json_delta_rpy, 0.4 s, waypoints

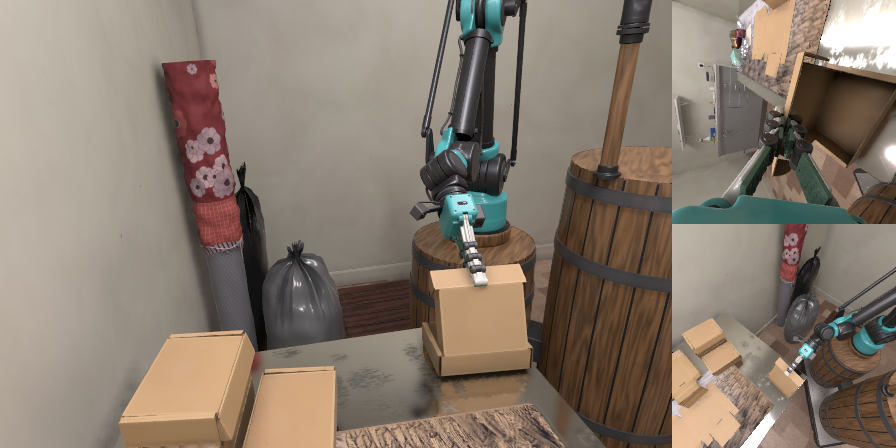R 20 534 164, -54 65 -53, 34 -40 -85, 1. Camera -180 1179 535, 57 -73 -37, -80 -59 -7

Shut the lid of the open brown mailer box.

{"arm": {"position": {"x": 21.8, "y": -25.9, "z": -2.1}, "rotation": {"roll": -0.1, "pitch": 0.1, "yaw": 0.0}, "grip": 0.00}}
